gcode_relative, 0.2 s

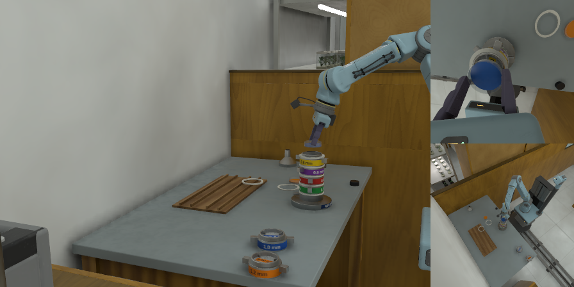R 521 10 213, 32 10 -94, 30 -95 0, 54. Base. Camera 182 1540 505, 40 -90 -19, -91 -40 -2

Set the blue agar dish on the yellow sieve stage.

G91 G1 X1.2 Y3.8 Z-4.9 A0.0 B0.0 C0.0 S51.7
